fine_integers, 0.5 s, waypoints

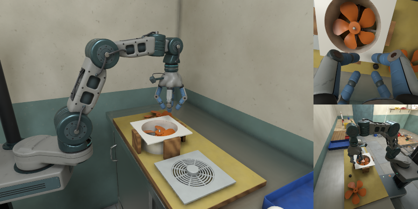R 614 4 171, 1 0 -100, 50 87 0, 45, tips 0 -32 158, 31 0 158, 0 32 157, -32 0 157. Base. Camera 275 -739 473, 32 88 -34, 94 -34 1
61402,410,17098,8138,30253,17,4544,0,-3244,15779,3139,0,15772,0,3200,15731,-3206,0,15749,0,0,0

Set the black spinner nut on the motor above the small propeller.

68086,6805,13223,3701,31156,11,3989,0,-2950,15761,2934,0,15768,0,2945,15731,-2939,0,15739,2,0,-1
